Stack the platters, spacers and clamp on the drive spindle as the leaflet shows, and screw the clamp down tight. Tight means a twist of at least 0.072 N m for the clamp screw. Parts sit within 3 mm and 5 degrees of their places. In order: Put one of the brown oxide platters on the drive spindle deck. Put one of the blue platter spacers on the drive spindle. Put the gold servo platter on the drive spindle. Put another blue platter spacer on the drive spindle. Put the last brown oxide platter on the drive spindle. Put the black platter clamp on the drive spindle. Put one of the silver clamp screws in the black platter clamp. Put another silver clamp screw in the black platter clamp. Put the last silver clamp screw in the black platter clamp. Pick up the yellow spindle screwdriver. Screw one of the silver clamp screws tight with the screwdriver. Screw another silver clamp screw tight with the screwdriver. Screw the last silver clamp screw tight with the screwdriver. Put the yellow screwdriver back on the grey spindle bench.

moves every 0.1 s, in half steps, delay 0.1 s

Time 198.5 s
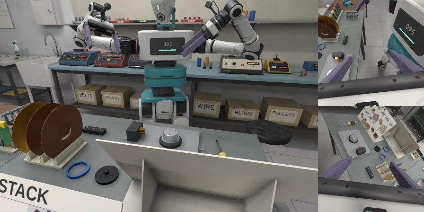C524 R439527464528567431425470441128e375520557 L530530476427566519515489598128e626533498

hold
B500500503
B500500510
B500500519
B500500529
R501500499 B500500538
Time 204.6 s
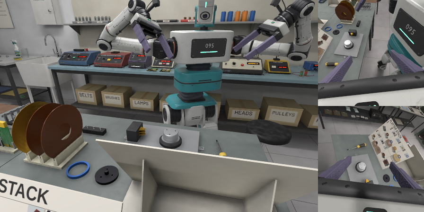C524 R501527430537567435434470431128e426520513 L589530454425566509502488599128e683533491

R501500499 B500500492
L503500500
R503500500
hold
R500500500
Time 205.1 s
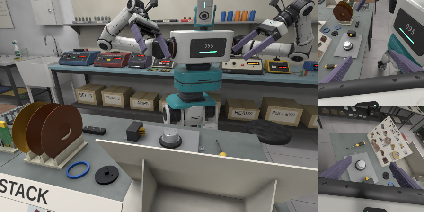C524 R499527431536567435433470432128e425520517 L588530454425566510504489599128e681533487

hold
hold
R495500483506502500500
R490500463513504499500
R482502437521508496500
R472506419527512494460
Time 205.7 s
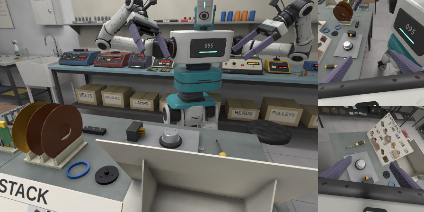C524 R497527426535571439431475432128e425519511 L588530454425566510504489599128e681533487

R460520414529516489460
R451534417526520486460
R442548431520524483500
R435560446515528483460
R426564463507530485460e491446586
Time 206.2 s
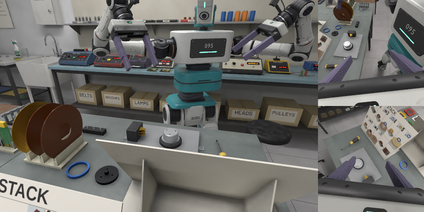C524 R485536404536580452419501442090e426524488 L588530453425566510504489599128e681533487

R421566476503532483460e496448592
R414564491499534484467e502456592
R408562502496536490500e507466585
R405556513494538494500
R402548519497538497500
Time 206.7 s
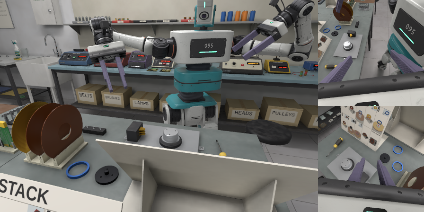C524 R462554401530576442406514470040e426512510 L588530454425566510504489599128e681533487

R402538525499536501500
R399528527497536506500
R399518530498536510500
R400510532504536513500e519468532
R406502529505534514500
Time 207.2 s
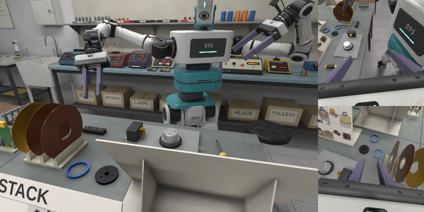C524 R434562408505575434401510504040e431505526 L588530454425566510504489599128e681533487

R413498522505532514500
R439508506505522511500
R468518489503512506500
R488516487
hold
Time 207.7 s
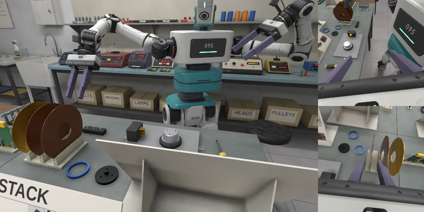C524 R417565410485577438403501525040e433498526 L588530453425566510504489599128e681533487

hold
R501500501501500501500
hold
hold
R497516489
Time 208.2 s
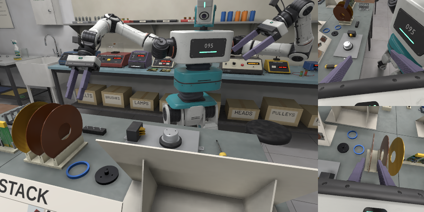C524 R417565410484577439403500525040e433498525 L588530453425566510504489599128e681533487

R493534476
R491540470
R492536472
R495524480
R497514489
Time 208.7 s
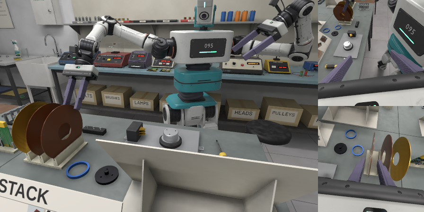C524 R415574404485578439403500525040e430501518 L588530453425566510504489599128e681533487

hold
hold
R500500500
R500500500500500500460
hold
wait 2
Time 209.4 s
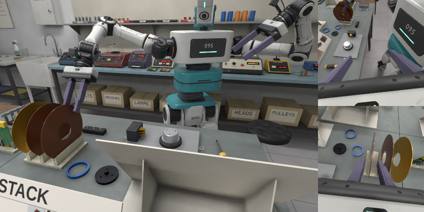C524 R415575403484577439403500525040e430501516 L588530454425566510504489599128e681533487

hold
hold
hold
hold
R500482500
R501462499499500499500
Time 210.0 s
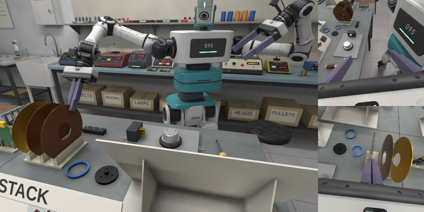C524 R415575403484577439403500525002e430501516 L588530454425566510504489599128e681533487

R507440499496502496500
R516430499493504490500
R535450497491508479500
R548480493489510471500
R555502486487510469500
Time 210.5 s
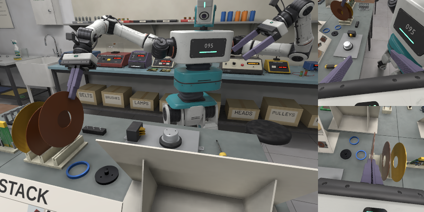C524 R419561402488577437405509529002e431500519 L588530454425566510504489599128e681533487

R557510484484508469500
R558514486484506469500e494520508
R560518487484504469500e493526507
R561522486482504470500
R561524489482504470500
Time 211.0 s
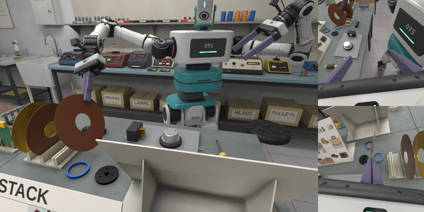C524 R435564399506568427415541531002e430505522 L588530454425566510504489599128e681533487

R562524493482502470500
R564526497482502470500
R565528499479504470500
R568528502479504470500
R572528506482502470500e497490465
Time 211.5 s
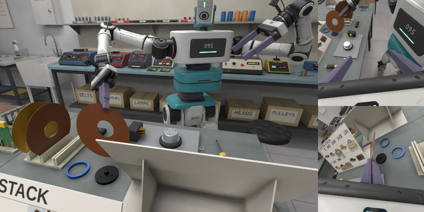C524 R452572397520549415432569524002e429507521 L588530454425566510504489599128e681533487

R572528512482502470500e492504460
R573528519482504470500e488524464
R577526523482506470500
R581528530485506470500
R583530537485506470500
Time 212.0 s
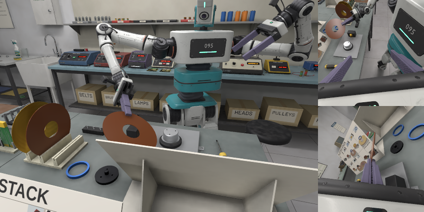C524 R473580401527526407456589512002e426511511 L588530454425566510504489599128e681533487

R581528544485506470500
R580528549489508471500
R578526553491508473500
R575528558492508474500
R568532560493508476500
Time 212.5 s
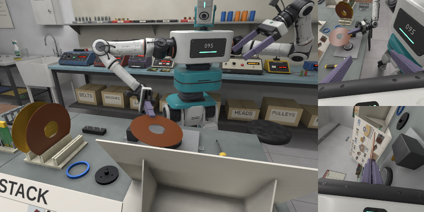C524 R495588414524507403483599503002e426531490 L588530454425566510504489599128e681533487

R561534555496508479500
R540536536497506486500
R518532516499502493500
R504518504
R500504500499500499500
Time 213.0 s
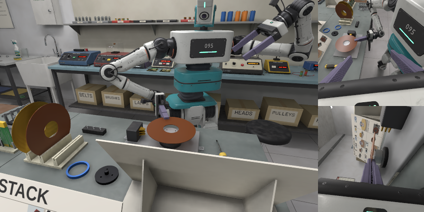C524 R508598426519501402500600501002e435556476 L588530453425566510504489599128e681533487

hold
hold
R499504499
R497510497497500500500
R497514497
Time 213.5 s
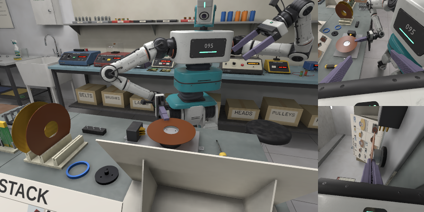C524 R508599426519501402500600501002e435556476 L588530454425566510504489599128e681533487

R499514499e512510489
R500520500e512512489
R501524499
R500526500
R500520500
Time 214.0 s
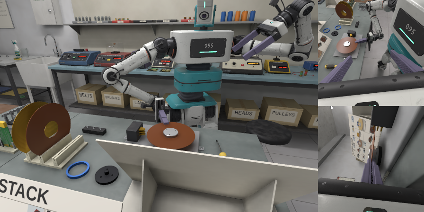C524 R508604425519500402500600500002e438560474 L588530453425566510504489599128e681533487

R500510500
hold
hold
R500500500500500500514
R500500500500500500511
R500498500
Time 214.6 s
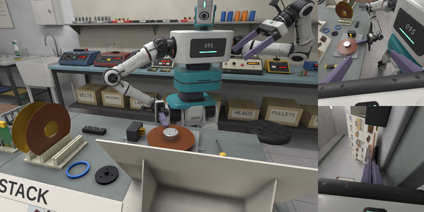C524 R508607425519500402500600500002e439561474 L588530454425566510504489599128e681533487

hold
hold
hold
R500502503
R495500518
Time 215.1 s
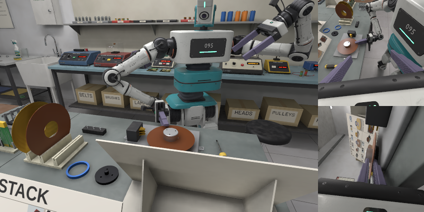C524 R508607425519500402500600500013e439561474 L588530454425566510504489599128e681533487

R489498535500500503500
R472486543501496507500
R454472539501490513500
R437454516502484517500
R428444491504482521500
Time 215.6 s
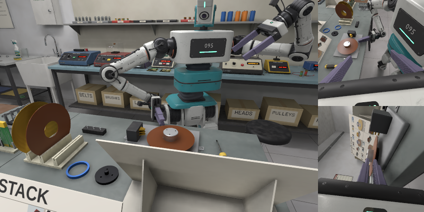C524 R502604434522502402495600501013e433554479 L588530454425566510504489599128e681533487

R425440480504482524500
R424440476504482524500
R424440473504482524500
R423442471505484526540
R422446467506486527540e535398569
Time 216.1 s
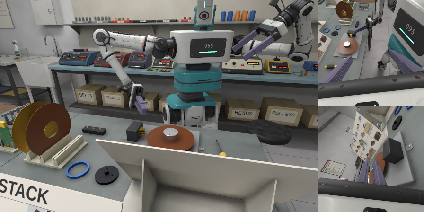C524 R482588429537513408473596502013e426512504 L588530454425566510504489599128e681533487

R422448461508488528540
R420450457508488528540
R423456454508490531540
R428466450509494533540
R432476446509496533537
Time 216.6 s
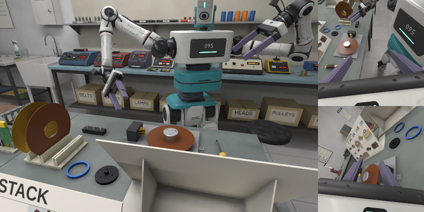C524 R460574418542531415446584504063e436488514 L588530454425566510504489599128e681533487

R438490443508498534500
R445502442508502534500
R453516442509504536500
R459528442509506536500
R465540443511508534500
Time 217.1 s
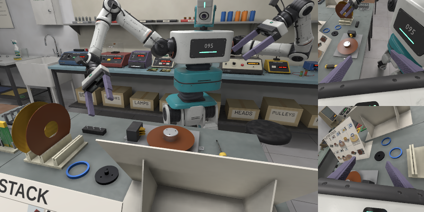C524 R444572402530551419422561510100e440482504 L588530454425566510504489599128e681533487

R469548441511508534500
R472558441511508534500
R473564443511508534500
R474572441511506534500e454602472
R477576439511506534500e461616459
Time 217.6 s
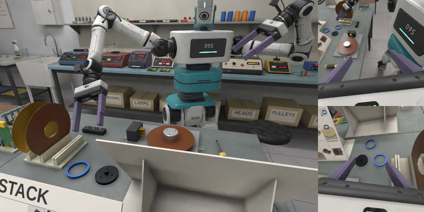C524 R435586385505565424407531521100e434494494 L588530454425566510504489599128e681533487

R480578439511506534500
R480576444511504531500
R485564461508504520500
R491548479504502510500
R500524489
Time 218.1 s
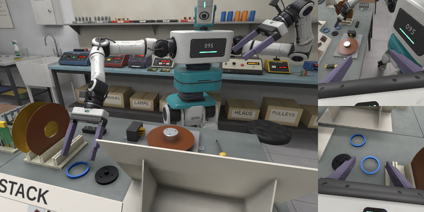C524 R428606371482571432404502527100e427529485 L588530453425566510504489599128e681533487

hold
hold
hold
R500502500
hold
